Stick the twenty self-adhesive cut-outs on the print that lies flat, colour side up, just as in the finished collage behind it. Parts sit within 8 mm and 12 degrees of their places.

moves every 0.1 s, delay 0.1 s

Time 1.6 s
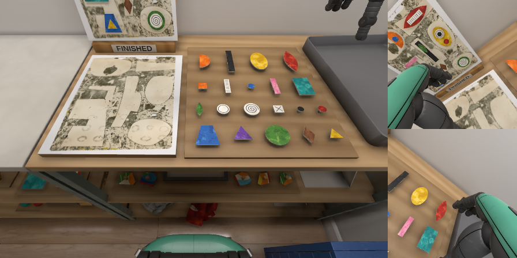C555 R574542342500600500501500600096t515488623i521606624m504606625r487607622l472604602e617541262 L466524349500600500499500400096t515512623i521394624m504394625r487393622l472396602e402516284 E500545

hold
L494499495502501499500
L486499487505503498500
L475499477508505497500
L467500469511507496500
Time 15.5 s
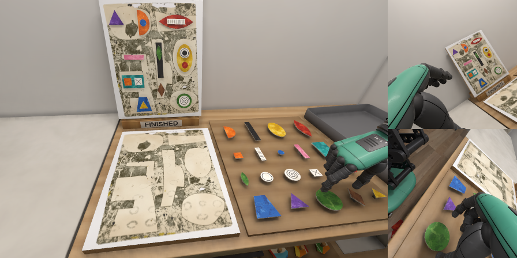C536 R587587315500600501401500488045t515506624i515587626m506544574r490541566l479539560e627531241 L400531282538574556485564425096t515512623i521394624m504394625r487393622l472396602e390553167 E491526

R500503500
hold
hold
R499507500
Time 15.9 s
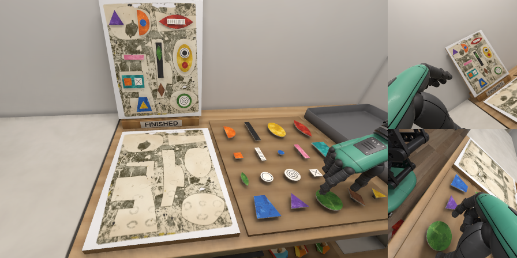C536 R587589315500600501401500488045t515506624i515587626m506544574r490541566l479539560e627531241 L400531282538574556485564425096t515512623i521394624m504394625r487393622l472396602e390553167 E491526

R498514500500500501500
R497517500
R498516501
R499514500
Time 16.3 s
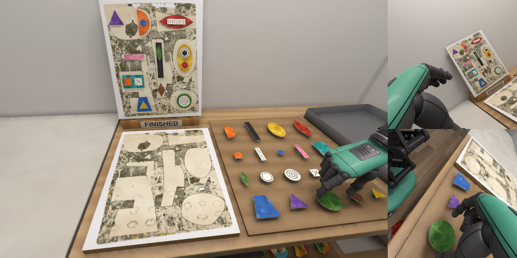C536 R587594315499600501401500489045t515506624i515587626m506544574r490541566l479539560e627532241 L400531282538574556485564425096t515512623i521394624m504394625r487393622l472396602e390553167 E491526

R500513500
R500508500
hold
hold
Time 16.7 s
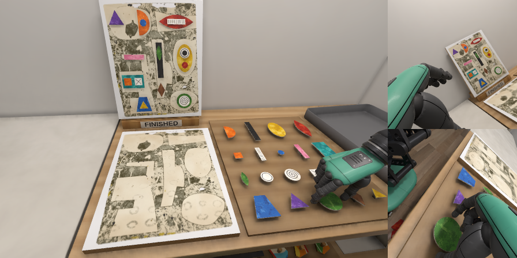C536 R586599315500600501401500488045t515506624i515587626m506544574r490541566l479539560e626533242 L400531282538574556485564425096t515512623i521394624m504394625r487393622l472396602e390553167 E491526

Rt500503500i500499500
Rt500505500i500496500
R500499500t500505500
Rt500505500i500496500
Rt500504500i500496500
Rt500499500i500496500
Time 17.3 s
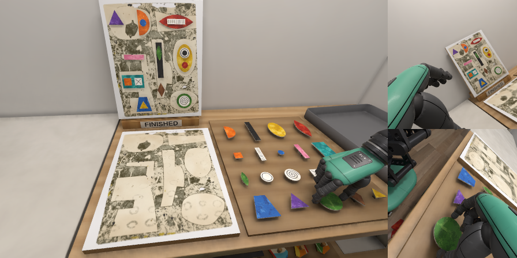C536 R586599315500600501401500489038t515510624i515583626m506544574r490541566l479539560e626533242 L400531282538574556485564425096t515512623i521394624m504394625r487393622l472396602e390553167 E491526

Ri500496500
Rt500503500i500497500m500500499r500500499l500501499
Rt500505500m500500497r500500497l501501498
R501498500t500506500i500496499l501500497
R500496500m500500497r500500497l500500497
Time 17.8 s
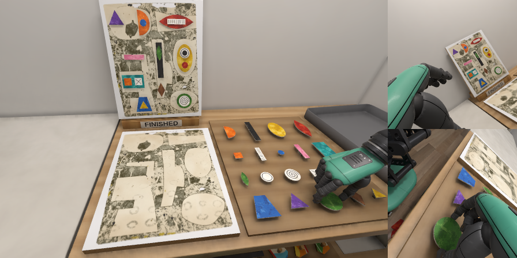C536 R586599315500600501401500488037t515511624i515581626m506544572r490541564l479539558e627533242 L400531282538574556485564425096t515512623i521394624m504394625r487393622l472396602e390553167 E491526

R498490500t500504500m500500497r500500497
R494486500r500501498l500501498
R482485499498500500500m500500498
R467488498497500499500
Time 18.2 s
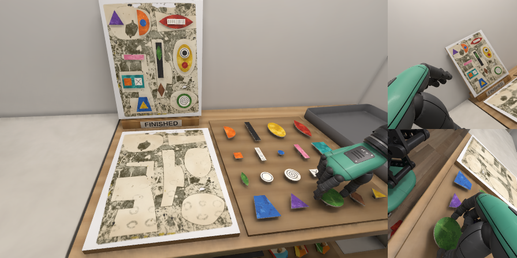C536 R585595315500600500401500489036t515511624i515581625m506544569r490541561l478540555e626533242 L400531282538574556485564425096t515512623i521394624m504394625r487393622l472396602e390553167 E491526

R455493497496500499500
R448497497495501500500
R446499497495501500500
R445499497495500500500
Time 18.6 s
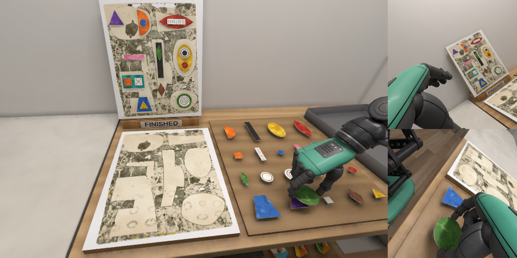C536 R568592314500600495401500489036t515511624i515581625m506544568r490541561l479540555e626539247 L400531282538574556485564425096t515512623i521394624m504394625r487393622l472396602e390553167 E491526

R445499497496500500500
R445500496495500500500
R445500496495500499500
R445500497496500499500e474525534
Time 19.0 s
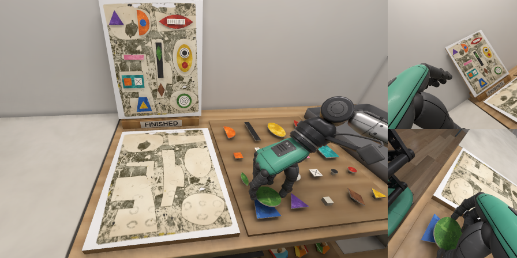C536 R542592312501599486401500489036t515511624i515581625m506544568r490541561l479540555e620553260 L400531282538574556485564425096t515512623i521394624m504394625r487393622l472396602e390553167 E491526

R445500497496500500500e472520533
R446501496496501500500
R450503496496501500500
R457506497496500500500
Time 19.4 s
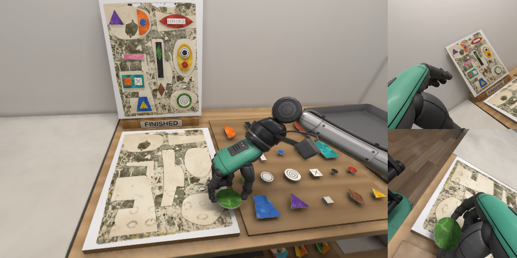C536 R519592310502598480401500489036t515511624i515581625m506544568r490541561l479540555e608563274 L400531282538574556485564425096t515512623i521394624m504394625r487393622l472396602e390553167 E491526

R471510498
R484513499498500501500
R494510499
R498506499
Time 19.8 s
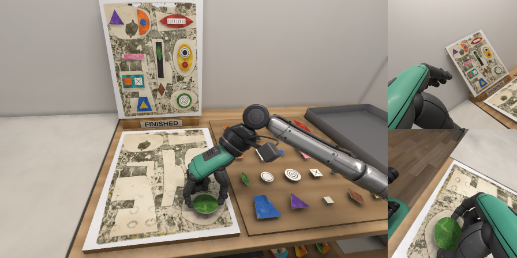C536 R508597310502597475401499489036t515511624i515581625m506544568r490541561l479540555e598568281 L400531282538574556485564425096t515512623i521394624m504394625r487393622l472396602e390553167 E491526

R500503500
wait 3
Rt500502500i500498500
R500498499t500501500i500499500
Rt500499500i500501500
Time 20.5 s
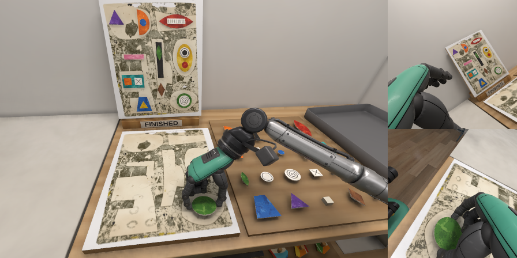C536 R508598310502597476401499489036t515511624i515581625m506544568r490541561l479540555e598569281 L400531282538574556485564425096t515512623i521394624m504394625r487393622l472396602e390553167 E491526

R501497500t500498500i500502500
R502492500501500500500t500498500i500502500
R506486500502500500500
R521486500504500500500t501500500i500502500m500500502r500500502l500500502
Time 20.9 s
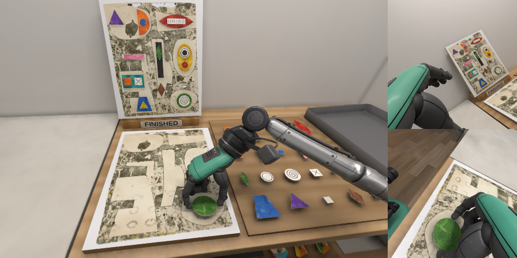C536 R508596310502597476401499489039t515509624i515583625m506544568r490541561l479540555e598569281 L400531282538574556485564425096t515512623i521394624m504394625r487393622l472396602e390553167 E491526

R537491499507500501500t500501500i500501500m500500504
R550496498509500501500m500500505r500500502
R556498498510500501500r500500502l500500502
R554501499510500501500r500500502e539466456
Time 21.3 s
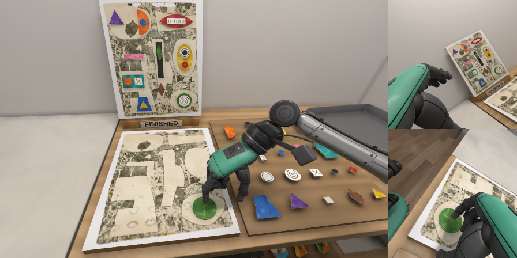C536 R522592309501599486401499489039t515510624i515584625m506544572r490541563l478540557e609563272 L400531282538574556485564425096t515512623i521394624m504394625r487393622l472396602e390553167 E491526

R548504499509499501500m500500501
R535508499507499501500t500499500r500499501
R521512499504500500500r500499501l501499501
R509513500502500500500
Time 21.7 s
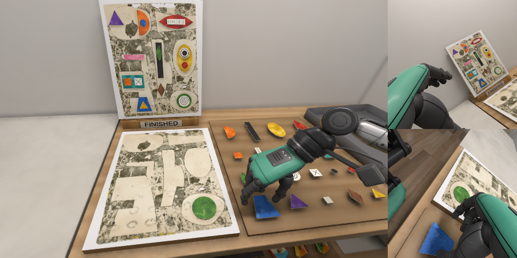C536 R542594310499600499401499489039t515510624i515584625m506544574r490541565l478540558e622549256 L400531282538574556485564425096t515512623i521394624m504394625r487393622l472396602e390553167 E491526

R503513500r500500501
R501509500
R500503500
hold
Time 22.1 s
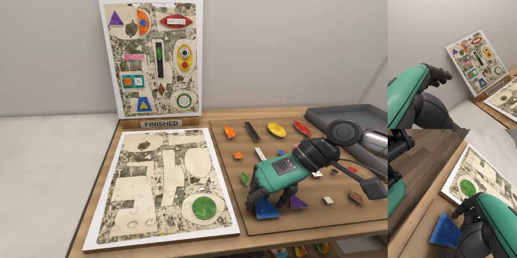C536 R544599310499600501401499489040t515509624i515584625m506544574r490540566l479539559e624548253 L400531282538574556485564425096t515512623i521394624m504394625r487393622l472396602e390553167 E491526

hold
Rt500504500i500494500
hold
Rt500504500i500494500
Rt500504500i500495500
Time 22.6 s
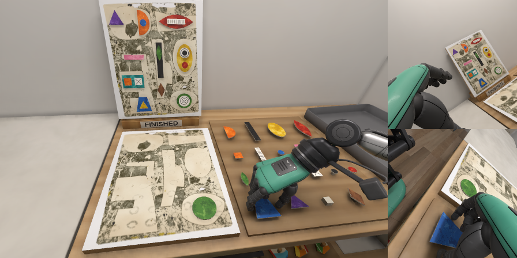C536 R544599310499600501401499489037t515511624i515581625m506544574r490540566l479539559e623548253 L400531282538574556485564425096t515512623i521394624m504394625r487393622l472396602e390553167 E491526

Ri500495500
Rt500504500i500496500
Rt500504500i500501500
Rt500504500i500501500
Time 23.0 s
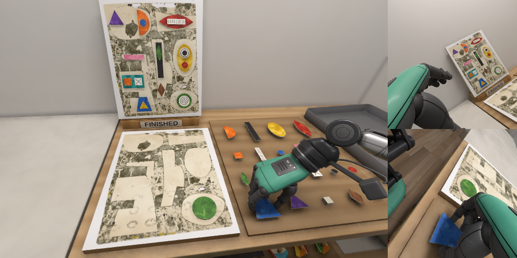C536 R544599310499600501401499489029t515516624i515575625m506544574r490540566l479539559e623548253 L400531282538574556485564425096t515512623i521394624m504394625r487393622l472396602e390553167 E491526

Rt500501500
Rt500504500i500495500m500500499r500500499l500500499
R499499500m500500497r500500497l500500498
R499498500t501504499i501495499l500500497
R499494500t501505499i501495499m500500497r500500497
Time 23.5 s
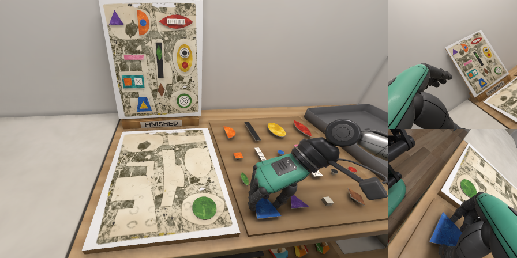C536 R544599310499600501401499489027t515518625i515574625m506544572r490540564l479539558e623548253 L400531282538574556485564425096t515512623i521394624m504394625r487393622l472396602e390553167 E491526

R498488500499500500500t501506499m500500497l500501498
R490485499r500501498
R477486498498500500500
R464490497496500499500
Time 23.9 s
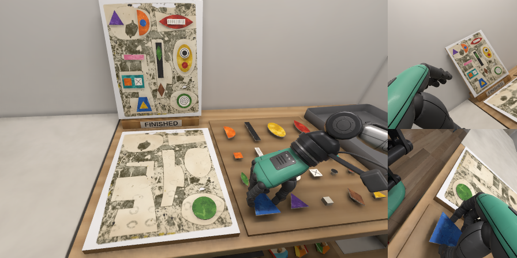C536 R542595309499600500401499489026t515518624i515574625m506544569r490540562l478540556e623549255 L400531282538574556485564425096t515512623i521394624m504394625r487393622l472396602e390553167 E491526

R454495497495500499500
R449498497496500499500
R447499496496501500500e467523536
R448499495496501500500e465518534
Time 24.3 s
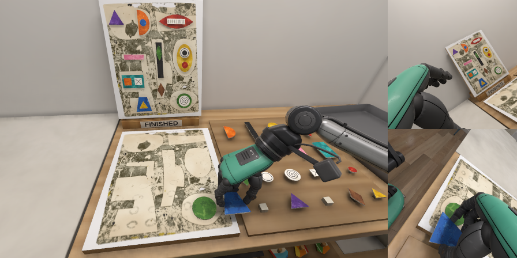C536 R524592308501600494401500489026t515518624i515574625m506544569r490541561l478540556e613561268 L400531282538574556485564425096t515512623i521394624m504394625r487393622l472396602e390553167 E491526

R448500495495500500500e462516532
R448500496495500500500
R448500496496500500500
R448500495496501500500
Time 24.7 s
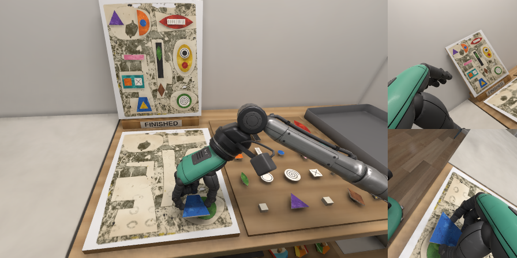C536 R500592306501599485401500489026t515518624i515574625m506544569r490541561l478540556e597568282 L400531282538574556485564425096t515512623i521394624m504394625r487393622l472396602e390553167 E491526

R448500495496501500500
R451502496496500500500
R457505497497500500500
R467509497497501500500
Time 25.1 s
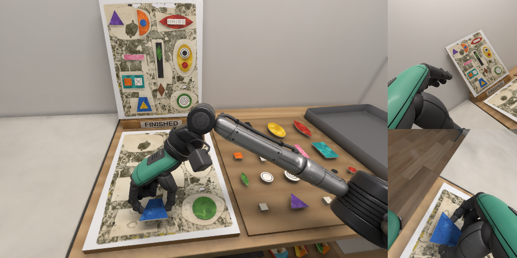C536 R478593304502598479401500489026t515518624i515574625m506544569r490541561l478540556e578571292 L400531282538574556485564425096t515512623i521394624m504394625r487393622l472396602e390553167 E491526

R480512498498501501500
R491512499499500501500
R497508500
R500504500
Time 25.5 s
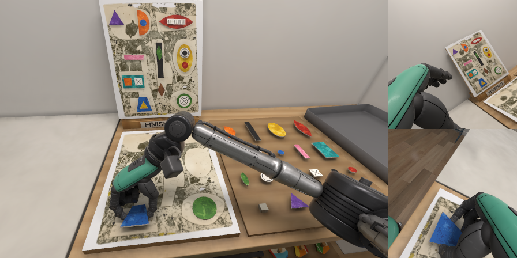C536 R471597303502597476401500490026t515518624i515574625m506544569r490541561l478540556e569574293 L400531282538574556485564425096t515512623i521394624m504394625r487393622l472396602e390553167 E491526

hold
hold
R500500500
hold
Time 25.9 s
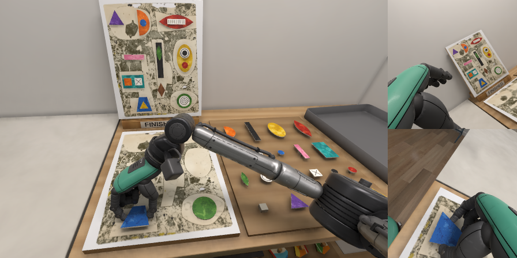C536 R470598303502597476401499490026t515518624i515574625m506544569r490541561l478540556e569574293 L400531282538574556485564425096t515512623i521394624m504394625r487393622l472396602e390553167 E491526

Rt500502500i500498500
R500499500t499500500i500500501
Rt500499500i500501500
Rt500498500i500501500
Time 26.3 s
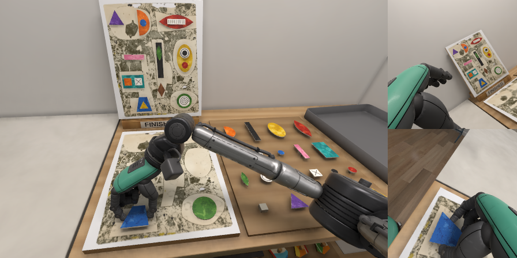C536 R470598303502597476401499490027t515518624i515575626m506544569r490541561l478540556e569574293 L400531282538574556485564425096t515512623i521394624m504394625r487393622l472396602e390553167 E491526

R501495500t500498500i500502499
R502488501500501500500t500497500i500503500
R510484504501504500500t500492500i500508500m500500502r500500502l500500501
R524486510501509500500t500487500i500513500m500500504l500499502e526492497
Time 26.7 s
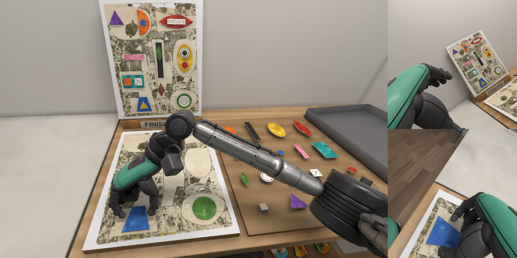C536 R471595303501597476400499491031t515515624i515578625m506544569r490541561l478540556e569573293 L400531282538574556485564425096t515512623i521394624m504394625r487393622l472396602e390553167 E491526

R539491516502512500500t500484500i500516500m500500504l500499503
R548496520502514500500m500500503r500500502
R551499521502516500500m500500502
R552500521502516500500r500500502l501500501
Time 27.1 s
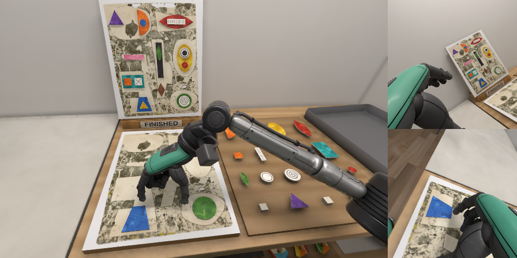C536 R485592309498598479400499506055t515499625i515594625m506544573r490541564l478539558e584571289 L400531282538574556485564425096t515512623i521394624m504394625r487393622l472396602e390553167 E491526

R552500521502516499500
R552499521502516499500r500499501
R552499521502516499500
R552500521502516499500e534480472
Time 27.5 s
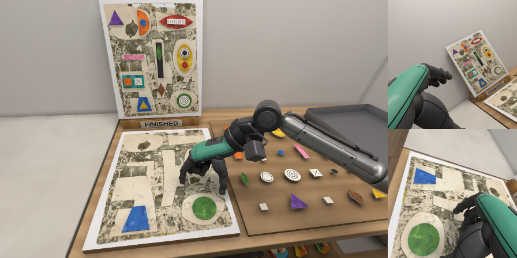C536 R510592319493598484406499533057t515497624i515595625m506544574r490540566l479539559e602567278 L400531282538574556485564425096t515512623i521394624m504394625r487393622l472396602e390553167 E491526

R551500521502516498500
R551500521503516498500
R551500521502516499500
R552500521502516499500
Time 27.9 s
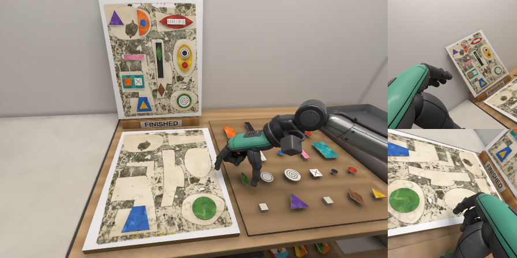C536 R529592327492599489414499551057t515497624i515595625m506544574r490540566l479539559e615558266 L400531282538574556485564425096t515512623i521394624m504394625r487393622l472396602e390553167 E491526

R552500521502516498500
R551500521502516497500
R551500522502516498500
R551500522502516498500
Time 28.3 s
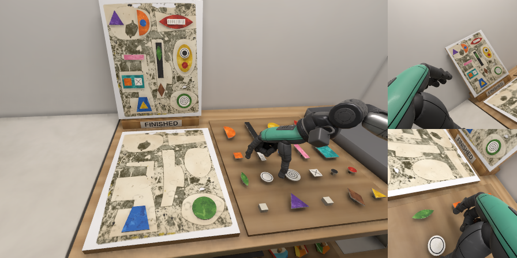C536 R553592337492599494431499572057t515497624i515595625m506544574r491540566l479539559e622550256 L400531282538574556485564425096t515512623i521394624m504394625r487393622l472396602e390553167 E491526

R551500521502517498500
R551500521501517497500
R551500521501516497500
R551500521502516497500
